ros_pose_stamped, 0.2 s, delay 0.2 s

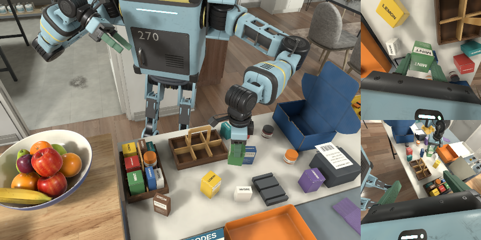R 351 -43 394, 8 81 -58, 91 18 38, 110. L 478 400 144, 0 12 -99, -100 -9 -1, 49. Base. Camera 1069 342 786, -71 -18 -68, -25 97 1
right_pose: {position: {x: 0.3511, y: -0.0429, z: 0.3938}, orientation: {x: -0.495, y: -0.739, z: -0.403, w: 0.215}}
right_gripper: {position: 0.1100}
left_pose: {position: {x: 0.4781, y: 0.4003, z: 0.1441}, orientation: {x: -0.736, y: 0.675, z: 0.039, w: 0.045}}
left_gripper: {position: 0.0491}
base: {forward: 0.0000, left: 0.0000, turn_left: 0.000}

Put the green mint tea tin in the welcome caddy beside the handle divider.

right_pose: {position: {x: 0.3510, y: -0.0429, z: 0.3938}, orientation: {x: -0.496, y: -0.739, z: -0.403, w: 0.215}}
left_pose: {position: {x: 0.4621, y: 0.3859, z: 0.1730}, orientation: {x: -0.621, y: 0.782, z: 0.034, w: 0.051}}
left_gripper: {position: 0.0391}
base: {forward: 0.0000, left: -0.0001, turn_left: 0.000}
